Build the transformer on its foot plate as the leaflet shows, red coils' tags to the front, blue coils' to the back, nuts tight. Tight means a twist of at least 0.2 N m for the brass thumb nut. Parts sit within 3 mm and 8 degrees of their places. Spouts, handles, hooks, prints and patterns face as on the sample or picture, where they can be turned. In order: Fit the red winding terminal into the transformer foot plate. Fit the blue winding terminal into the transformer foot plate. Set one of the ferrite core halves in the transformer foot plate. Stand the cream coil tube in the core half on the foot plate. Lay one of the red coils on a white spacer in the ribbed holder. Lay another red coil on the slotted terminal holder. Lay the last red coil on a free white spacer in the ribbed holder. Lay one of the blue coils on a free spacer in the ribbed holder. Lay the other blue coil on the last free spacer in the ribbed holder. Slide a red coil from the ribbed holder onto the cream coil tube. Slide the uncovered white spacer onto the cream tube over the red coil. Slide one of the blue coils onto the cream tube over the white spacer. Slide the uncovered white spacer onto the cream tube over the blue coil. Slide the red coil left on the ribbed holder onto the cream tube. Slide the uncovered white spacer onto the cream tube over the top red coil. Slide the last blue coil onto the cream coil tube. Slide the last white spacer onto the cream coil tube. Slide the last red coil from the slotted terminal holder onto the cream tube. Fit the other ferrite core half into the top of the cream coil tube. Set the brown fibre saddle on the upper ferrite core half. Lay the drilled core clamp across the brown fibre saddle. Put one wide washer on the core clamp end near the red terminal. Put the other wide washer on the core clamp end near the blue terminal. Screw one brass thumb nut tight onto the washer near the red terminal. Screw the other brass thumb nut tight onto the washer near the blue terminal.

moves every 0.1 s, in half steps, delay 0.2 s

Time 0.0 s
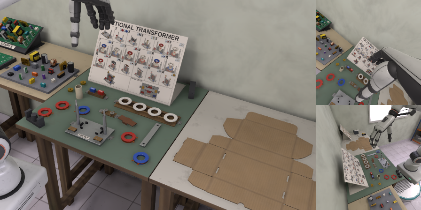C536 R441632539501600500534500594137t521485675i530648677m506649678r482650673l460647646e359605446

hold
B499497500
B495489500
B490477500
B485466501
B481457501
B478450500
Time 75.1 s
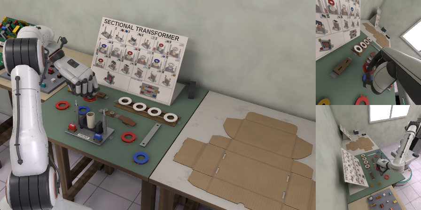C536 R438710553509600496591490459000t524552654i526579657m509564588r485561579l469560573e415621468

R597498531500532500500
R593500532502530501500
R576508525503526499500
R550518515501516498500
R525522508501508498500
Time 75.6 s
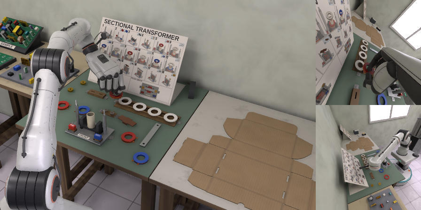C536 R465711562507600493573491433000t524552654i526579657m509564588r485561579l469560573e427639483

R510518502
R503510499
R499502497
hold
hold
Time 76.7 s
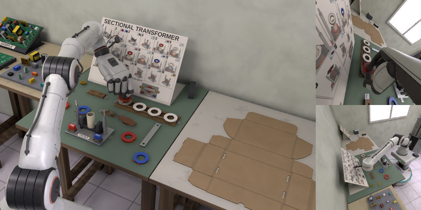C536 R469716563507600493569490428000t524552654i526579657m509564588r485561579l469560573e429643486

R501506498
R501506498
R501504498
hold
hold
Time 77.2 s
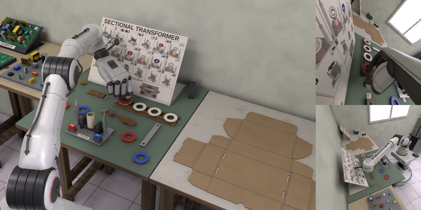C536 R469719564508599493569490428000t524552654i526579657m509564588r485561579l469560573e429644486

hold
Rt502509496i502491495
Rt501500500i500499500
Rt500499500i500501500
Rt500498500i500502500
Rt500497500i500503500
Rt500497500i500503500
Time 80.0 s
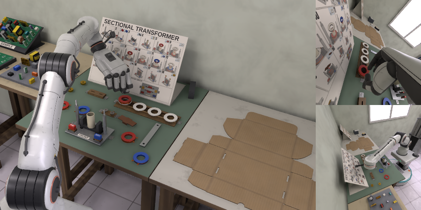C536 R465709562508599494576490436006t524547654i525587656m509561605r486557594l470556585e426635481

R449500482500464500500t500500501
R449502482500462500500
R449502482500464500500
R449500482502464501500
R449500482501464503500
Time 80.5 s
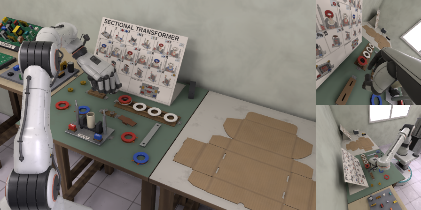C536 R451710559511599497594489467007t524546655i525587657m509561605r486557594l470556585e418621468

R449500482499464502500
R450502485500464500500
R450502485500462500500
R451502483500464500500
R450500480501464503500
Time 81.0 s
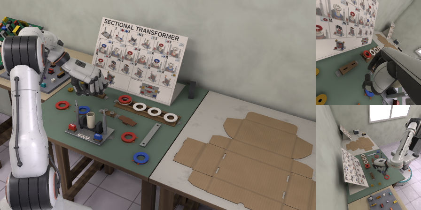C536 R436711555511599500599489502007t524546655i525587657m509561605r486557594l470556585e414612455

R449500482501464503500
R449500482500462500500
R451502483500462500500
R451502483501464503500
R451502483499464502500
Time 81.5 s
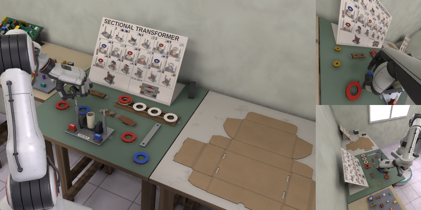C536 R422712551511599504592489537007t524546655i525587657m509561605r486557594l470556585e412606443

R451502483499464502500
R453502484501466503500
R458504486501468503500
R468510490499476502500
R483520493499486502500
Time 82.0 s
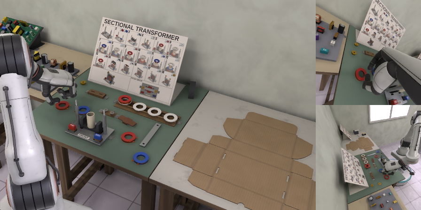C536 R408714547508599507574489566007t524546655i525587657m509561605r486557594l470556585e413603433

R495522496
R501516498502498501500
R501506498
R501502498
hold
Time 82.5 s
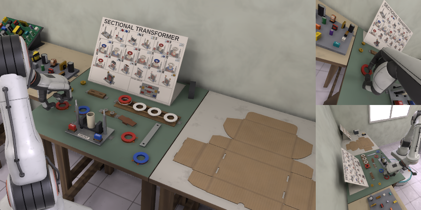C536 R405719547508599508570489571007t524546655i525587657m509561605r486557594l470556585e412603434

hold
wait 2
R501510498
R499522497499498502500
R500524496
R501516498500500500500
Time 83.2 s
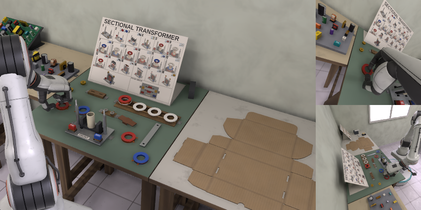C536 R405721547507599507569490571007t524546655i525587657m509561605r486557594l470556585e412603435

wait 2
R503502499t501499501
hold
Rt501502501i500497500
Rt501504501i500495500
Ri501494500
Rt501503500i501494499
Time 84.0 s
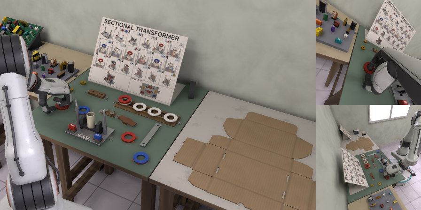C536 R404723546507600507569490572005t524548654i525586657m509561605r486557594l470556585e412603436

Rt500502500i501494499
Rt500500499i500497498
Rt501507496i501492495m500500497r500500497l500500497
Rt502514493i503487492m500499495r500500496l501500496
Rt502516493i503485492r500500496
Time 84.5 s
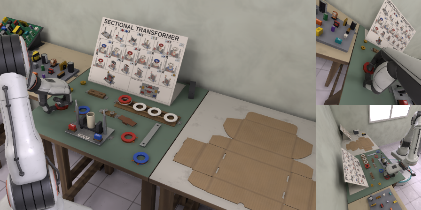C536 R405723547507599507569490571000t524550654i526580656m509561605r486557594l470556585e412604436

Rt502517493i503484492m500500495r500500496l501501496
Ri502484491m500500495r500500496
Rr500501496l501501497
R503500499m500500496r500501496l500501497
R503488499m500500496r500501496l500501497
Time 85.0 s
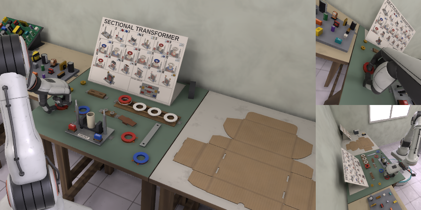C536 R405723547507599508569489571000t525552654i527580657m509561597r486557587l470557578e412603436

R506476502500504500500
R513472511500514500500t502516492m500501497r499501496l500501497
R522478519500526500500t501512494i502487493m500501497l500501497
R528486526500532500500i503486493m500501497r499501497
R530490527500534500500t502514493i503485492m500502498r500502499l500501499
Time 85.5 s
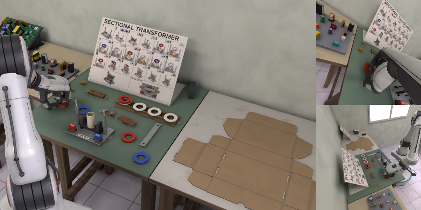C536 R407719548508599507574490566000t525552654i526580657m509561592r486558581l470558574e411604438

R532492528500536500500t502516492i504483490r500502499
R532492528500534500500r500502499
R531490529501534498500
R531490529501536498500t503518492i493484490
R530492529501534498500
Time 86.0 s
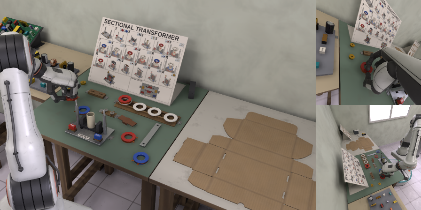C536 R415717556509600504592491538000t523552654i538577657m509564589r486560579l469559572e409610450

R532492528501534498500t507517492i493484490
R532490528500534500500
R532490528500534500500i500481488
R532492528500534500500
R530492529501534498500
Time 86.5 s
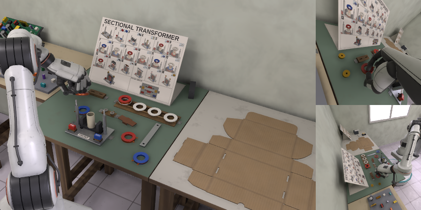C536 R424714564510600501599490505000t523554654i529580659m509564589r486560579l469560572e409619464

R530492527501534498500
R530492527500534500500
R532492528500534500500
R528496526500532500500
R523508518500524500500
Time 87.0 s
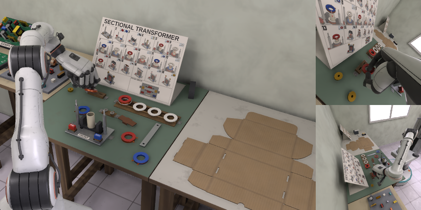C536 R432712572510600497595490472000t524554654i526580659m509564589r486560579l469560572e410635480

R515518510500514500500
R507518505501506498500
R502514501
R501506498
hold
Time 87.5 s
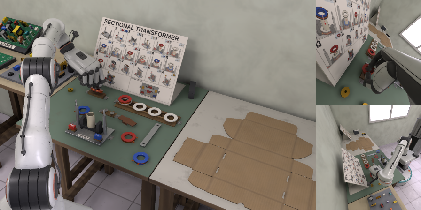C536 R436716576509599496589490456000t524554654i526580659m509564589r486560579l469560572e412646487

hold
hold
hold
R503502499
R503504499
R503506499499500502500
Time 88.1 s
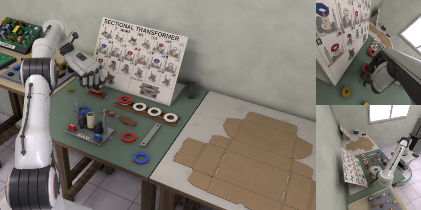C536 R436717576510599496590490457000t524553654i526580659m509564589r486560579l469560572e412645487

R501504498
R501504496
hold
Ri504481486
R501498498
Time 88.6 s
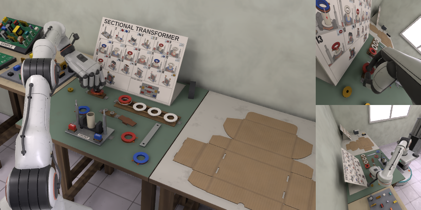C536 R437718576509599496590490457000t525553655i526580659m509564589r486560579l469560572e412646487

hold
Rt502512494i502485490
Rt501504498i501495497
Rt500499500i500501500
Rt500499500i500502500
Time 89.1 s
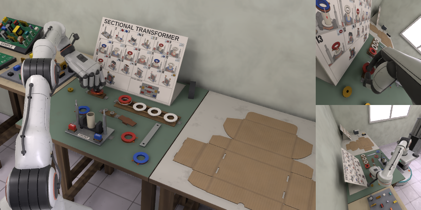C536 R437718576509599495590490457000t525553655i526579658m509564589r486560579l469560572e412646487

Rt500498500i500503500
Rt500496500i500505500m500500502r500499501l500499501
Rt500495500i500506499m500499508r500499505l501498505
Rt499497500i499504499m500499508r500498505l500498504
Ri499501499m500500509r500498510l501498508
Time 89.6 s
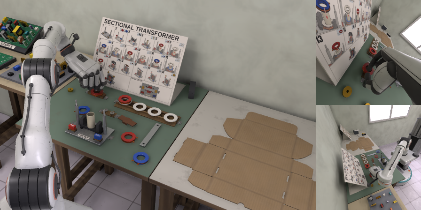C536 R437718576509599495590490457004t525549654i526585658m509563592r486559581l469558574e412646487

Rm500500508l500499505
R501496498m500499507r500500505l500500504
R501486498r500500503l501500502
R501478496m499500502r500500503l501500502
R501476496l501500502
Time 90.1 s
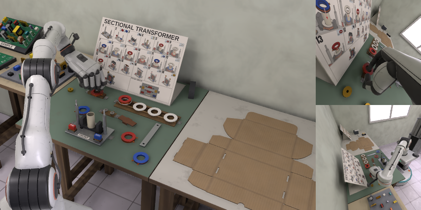C536 R436717576509599495590490457005t524548654i525586657m509562604r486558591l469557581e412646487

R501480498m500500501l500499502
R501486498m500500501
R501492496
Rl501500501
R501496498
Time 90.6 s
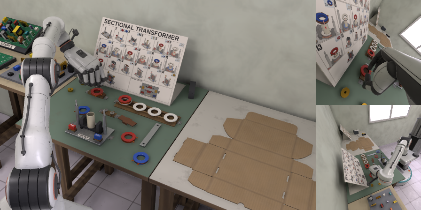C536 R436713576509600496590490457005t524548654i525586657m509561605r486557593l469556584e412645486

hold
hold
R506482496502498501500
R514466491502492501500t500499500i500501499
R533468481500482500500
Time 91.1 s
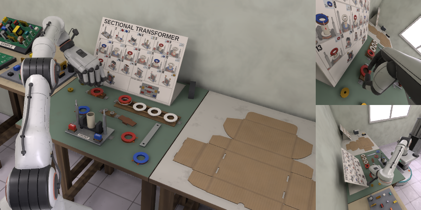C536 R437712576509600496590490457005t524548654i525586657m509561605r486558594l470556585e412644486

R551484475500472500500
R562490468500466500500
R563490464500464500500
R558490460503464499500
R553490458503464499500
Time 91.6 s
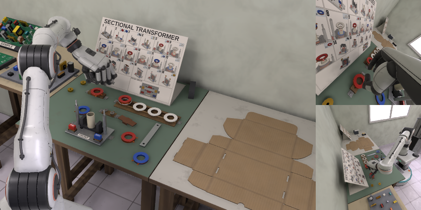C536 R450707570509600498598490482007t524547654i525587656m509562605r486558594l470556585e418624471

R545490455501464498500
R542490452501462498500
R536490447500462500500
R531490443500464500500
R525490441501464498500
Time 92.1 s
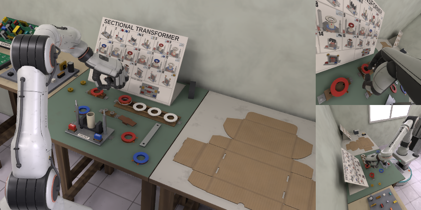C536 R462705558510600502598490518007t524547654i525587656m509562605r486558594l470556585e423608449

R521490440502464501500
R519490439502464501500
R519490439500464500500
R519492439500464500500
R519492439500464500500
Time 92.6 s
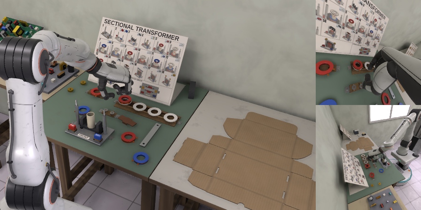C536 R468703542509599505585490551007t524547654i525587656m509562605r486558594l470556585e424600424

R519492439500464500500
R519492441500464500500
R518492449500470500500
R514492458500476500500
R512494464499478502500
